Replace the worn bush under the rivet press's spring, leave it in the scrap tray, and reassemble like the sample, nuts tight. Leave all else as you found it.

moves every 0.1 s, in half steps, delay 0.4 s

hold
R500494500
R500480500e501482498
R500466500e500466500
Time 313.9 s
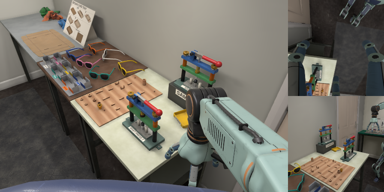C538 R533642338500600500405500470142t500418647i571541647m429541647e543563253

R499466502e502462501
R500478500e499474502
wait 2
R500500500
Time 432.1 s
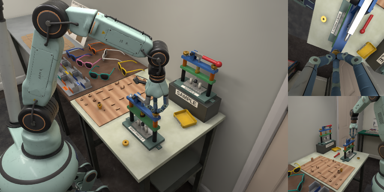C538 R513653418501600500578500562005t500490647i510505647m491506647e431561417

R500510500499378502500
R500510500502378501500
R500510500502378501500i501501501m501502501
R500510500500376500500t500497502
R500504500499402502500
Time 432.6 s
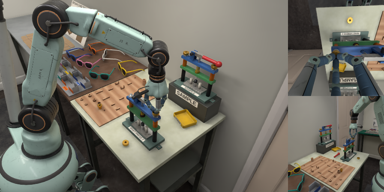C538 R513653418500600500467500594005t500490646i509505646m490505646e431561417

R500496500499450502500t500496502
R502492501500486500500m500502501
Rt500499500m499500500
Rt500502499
Rm500499500
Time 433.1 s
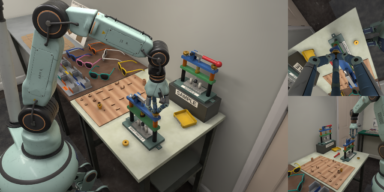C538 R513653418500600500403500526006t500489647i510506647m491506647e431561417

Rt500502499
R500500500500524500500m500499500
R500500500500568500500
R500500500500598500500
R500500500500608500500
R500500500500610500500
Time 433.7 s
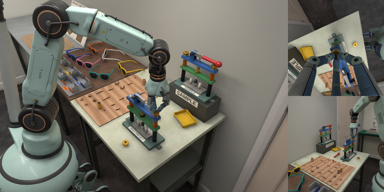C538 R513652418500600500403500523007t500488647i510506647m490506647e431561417

R500500500500610500500
R500500500499610502500
R500500500499610502500
R500500500498610499500
R500500500498610499500
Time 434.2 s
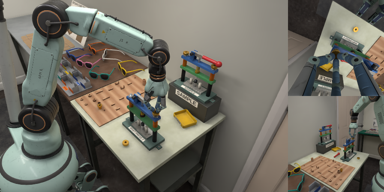C538 R513652418500600501461500592007t500489647i510506647m490506647e431560417

R500500500500610500500
R500500500500608500500
R500500500500610500500
R500500500500610500500
R500502500500612500500
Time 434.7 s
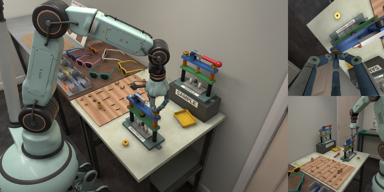C538 R513651418500600500551500586007t500489647i510506647m490506647e431561417

R500502500500610500500
R500500500500610500500
R500500500500610500500
R500500500500610500500
R500500500500608500500
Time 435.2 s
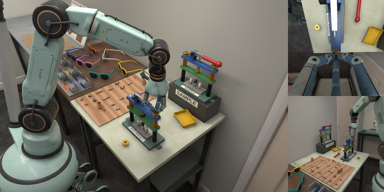C538 R513652418500600500600500491007t500489647i510506647m490506647e431561417

R500500500498610499500
R500500500498612499500
R500500500500610500500
R500500500500610500500
R500504500500584500500
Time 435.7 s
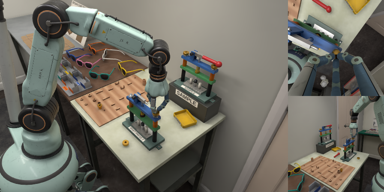C538 R513652418500600500553500415007t500489647i510506647m490506647e431561417

R498514499500542500500
R498516499500484500500
R500512500500426500500i499500500
R500512500500392500500m500501500
R502512501500380500500m500502500
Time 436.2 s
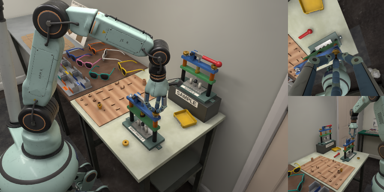C538 R513652418500600500461500408007t500489647i510506647m490506647e431561417

R500510500499378502500
R500510500501376503500i501499501m500503501
R500510500501378503500t500499501
R500510500500380500500i502499501
R500510500500376500500m500503501
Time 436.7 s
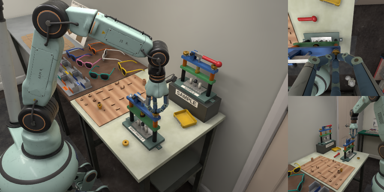C538 R513653417501600500522500403005t500489646i509506646m490504646e431561417

R500510500499378502500
R500510500499376502500i503498501m500503501
R500510500500376500500t500498501
R500510500500376500500m500504501
R500510500499380502500
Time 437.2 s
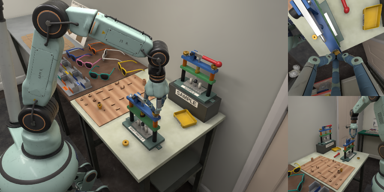C538 R513653418501600500599499489005t500490646i509507646m490505646e431561417

R500510500499378502500i503497501
R501510498500378500500i504497501
R501510498500376500500t500497501
R500510500499376502500
R500510500499376502500t500497502
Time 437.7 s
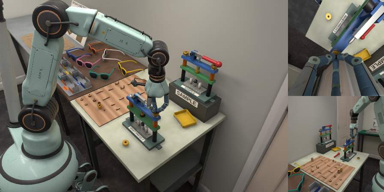C538 R513653418500600500562500578005t500490646i509507646m491505646e431561417

R501508498500376500500m499503502
R501508498502378501500
R500510500502380501500i503499502m498503502
R500504500500406500500t500496502
R500496500500450500500i503501502
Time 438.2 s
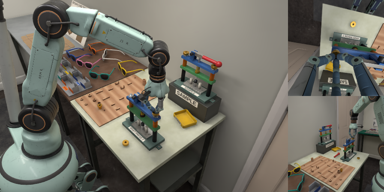C538 R513653418500600500457500590005t500489646i509506646m491506646e431561417

R500492500i503501501
Rt500499500i500502500m500499500
Rt500502499i498501499m501498499
Ri497501499m501497499
Rt500502499
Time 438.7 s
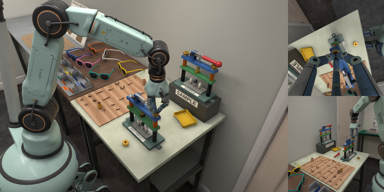C538 R513652418500600501403500525009t500487648i512503648m490508648e431561417

hold
Rm500500499
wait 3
R500500500500504500500t500490500i509505500m491505501
R500500500498510499500t500483500i514509500m486508501
R500500500498512499500i513508500m487507500
R500500500500512500500
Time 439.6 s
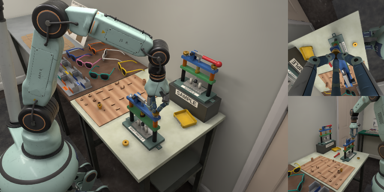C538 R513651417500600501403500524007t500489647i510506647m490506646e431560417

R500500500500512500500
R500500500500512500500
R500500500500512500500
R500500500500512500500
R502504501500510500500
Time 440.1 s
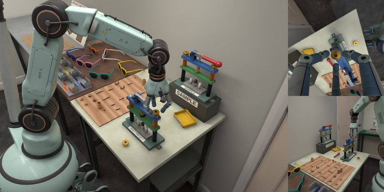C538 R513651417500600500406500534039t500472647i524514647m476513647e431560417

R502508501500506500500
R500510500500504500500
R500510500500504500500
R500510500500504500500
R500512500500504500500
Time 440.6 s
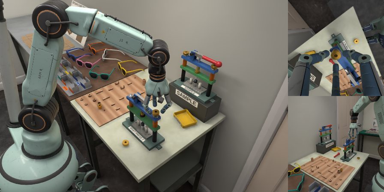C538 R513652418500600500409500542040t500472647i524514647m476514647e431560417

R500510500
R500508500500502500500
hold
R500502500
hold
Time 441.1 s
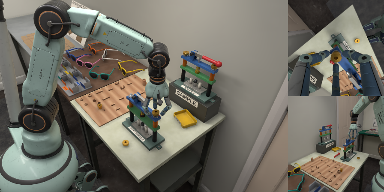C538 R513655417500600500411500545040t500472647i524514647m476514647e432561417

hold
Rt500506500i495497500m504498500
hold
Rt500506500i495497500m504498500
Rt500506500i495497500m504498500
Rt500506500i495497500m504498500
Rt500502499i498498499m501499500
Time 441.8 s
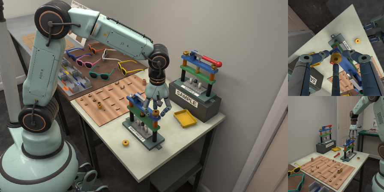C538 R513656417500600500411500546035t500475647i522513647m477513647e432561417

Rt500505497i494496496m505497497
Rt500508496i489493494m510494495
Rt500510496i487493494m512493495
R500496500m511494495
R500490500t500508497i490494495m509495496
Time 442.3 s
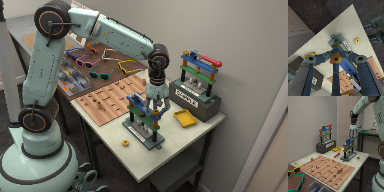C538 R513656417500600500411500546028t500479647i519511648m480511647e432561417

R500488500t500506497i492495496m507496497
R500490500
R500490500
R500488500t500507497i490495496m508495496
Rt500508497i489494495m509494496
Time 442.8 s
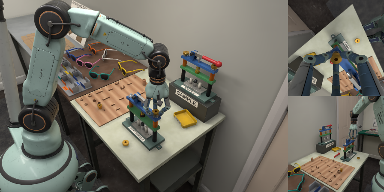C538 R513654417500600500411500546026t500480647i518511647m481511646e432561417

Rt500509496i488494494m510494495
hold
hold
R492496493500508500500m511494495
R483494486500520500500
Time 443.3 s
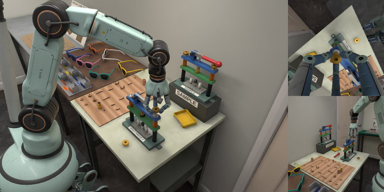C538 R513652417500600500411500546026t500480646i518511647m481511646e431561417

R468494475500534500500
R455500464500550500500
R448516460500568500500
R450534461499582502500
R464556469499590502500
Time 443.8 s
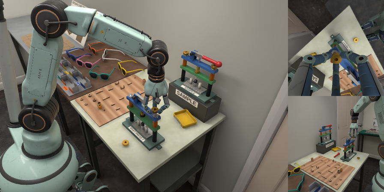C538 R512652416500600500414500552026t500480646i518511646m481511646e430560417

R474574477500594500500
R476580482500594500500
R478580483500594500500
R478580483499594502500
R480576483499592502500
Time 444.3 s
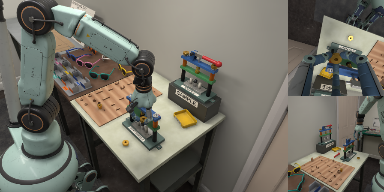C538 R499661406500600501472500596026t500480646i518511646m481511646e423558415

R483576486498594499500
R486572491498592499500
R493562496500586500500
R498554499500578500500
R500540500500560500500
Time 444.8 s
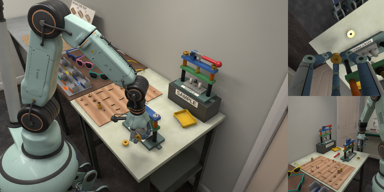C538 R494683401500600501556500583026t500480646i518511646m481511646e433561414

R500528500500542500500
R500518500500528500500
R498512499500518500500t500507497i490494496m509494495
R500508500501512498500t500506498i492495497m508495496
R500504500501508498500
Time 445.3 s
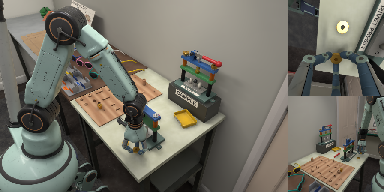C538 R493698401500600500596500528026t500480646i518511646m481511646e443565413

Rm507495497
R500500500i491495496
Rt500508497i489495495m509495496
Rt500509497i488494495m510494496
R500500500t500509496m511494495
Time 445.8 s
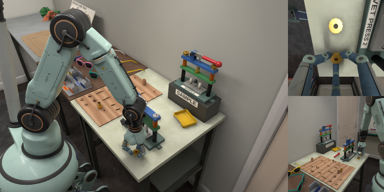C538 R493700401501600501599499514026t500479647i519511647m481511646e444566413

R500504500
R500506500
R500508500m511493495
R499508502
R499508502
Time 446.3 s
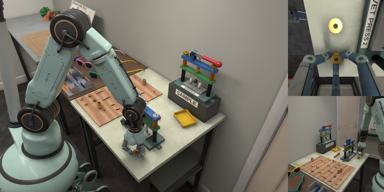C538 R493700400501600501599499514026t500480646i518511647m481511646e444566413

R500508500
R500508500
R500498500
hold
hold
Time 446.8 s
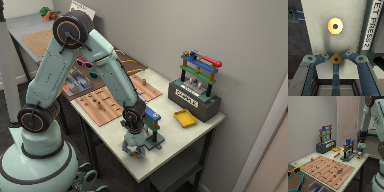C538 R493703401501600501599499514026t500480646i518511647m481511646e446567413

hold
R500500500
hold
Rt500505498i493496497m506496497
Rt500501500i499500500m501500500
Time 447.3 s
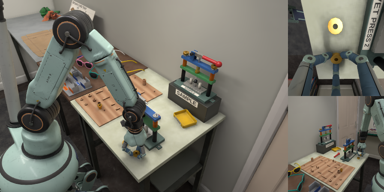C538 R493703401501600501599499514026t500480646i518511647m481511646e446567413

Rt500498500i502501500m498501500
Rt500496500i503502500m497502500
Rt500491500i508505500m492504500
Rt500479500i518510499m482510500
Rt500477500i520511499m481511500
hold
Ri507504500
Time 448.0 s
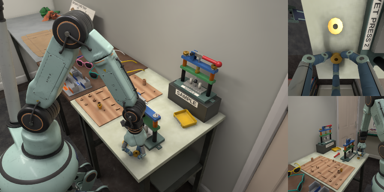C538 R493702401501600501599499514031t500478646i520512647m479512646e446567413

hold
R500496500
R500488500
R500476500497498501500
R500464500497496501500
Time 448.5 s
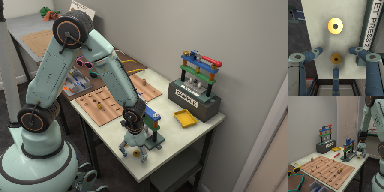C538 R493703401501600501599499514079t500452647i541524646m459524646e446567413

R500446500500494500500
R500424500500492500500
R499406502500490500500
R502394507500488500500
R503394516499482502500
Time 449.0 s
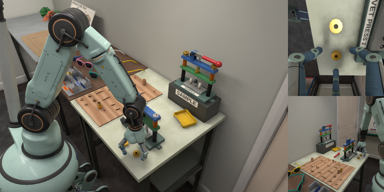C538 R493696401500600500599500516080t500452647i541524647m458524646e439564413

R506394527499478502500
R508396534499474502500
R509398538500472500500
R512406548500472500500
R514424568501474503500
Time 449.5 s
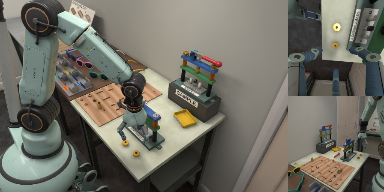C538 R493672402501600500596499527080t500452647i541524647m458524646e423558415

R515448583501476503500
R517478590502480501500
R513498582502484501500
R511504562502490501500
R507504542500492500500
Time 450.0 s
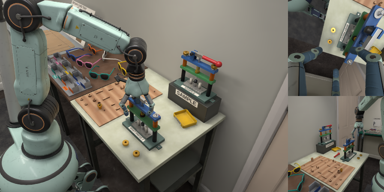C538 R495646415500600499587500549080t500452647i541524647m458524646e412556416

R504502527
R503502518503498499500
R502502513503498499500
R502502507
hold
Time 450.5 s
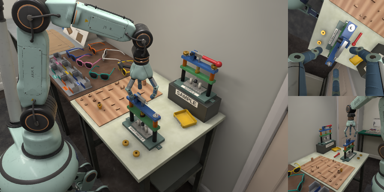C538 R498644434500600499579501561080t500452647i541524647m458524646e417557418

hold
R500500500
hold
hold
hold
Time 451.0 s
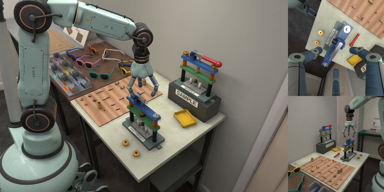C538 R499644437501600500579500562080t500452647i541524647m458524646e417557418

hold
R500508500t500499500i502501500m499501500
R500516500
R500526500t500499500
R500534500
R500542500500498500500
R500548500
R500548500
R500542500
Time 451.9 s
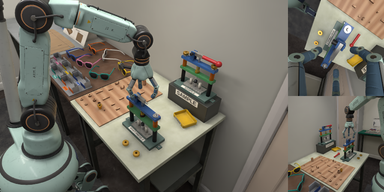C538 R499647437500600500579500562082t500451647i543525647m458525646e418557418

R499532502
R499522502
R500514500
R500510500
hold
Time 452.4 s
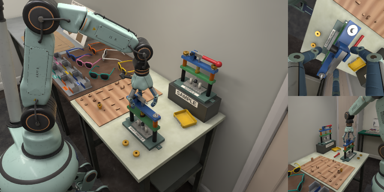C538 R499659437500600500578500562082t500451647i543525647m458525646e423558419

hold
hold
Rt500522500i494497500m505497500
Rt500521501
Rt500521499
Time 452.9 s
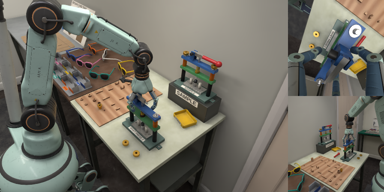C538 R499663437500600500578500563082t500451647i543525647m458525646e424559420

Rt500510499
hold
R500500500t500506499
Rt500508499
Rt500510498i500499500
Rt500510498i500498500m501499501
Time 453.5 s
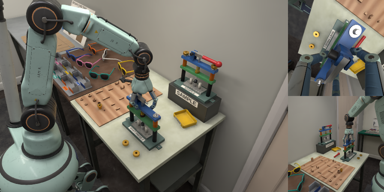C538 R499663437500600500578500563059t500474647i537522647m462522646e424559420

Rt500510497i500497500m501498501
Rt500510496i500496500m501497501
Rt500509494i500495499m501496500
Rt500517496i492492500m509492500
Rt500523493i489491501m512491501
Ri490492501
Rm510492500
Ri492491499m509491499
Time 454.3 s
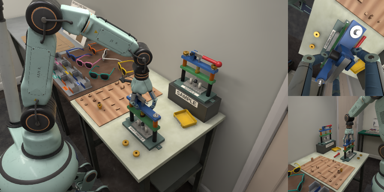C538 R499663437500600500578500562057t500477647i537522647m463522647e424559420

Rm508491498
Ri493491499
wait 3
R504500501
R502496501
R502488501
R502480501
R501470503
R501468503
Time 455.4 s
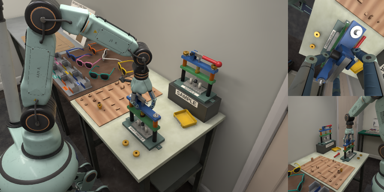C538 R498662436500600500578500562055t500479649i536523649m464523649e424559419

R502466501
R502464501
R502464501
R502462501
R502468501
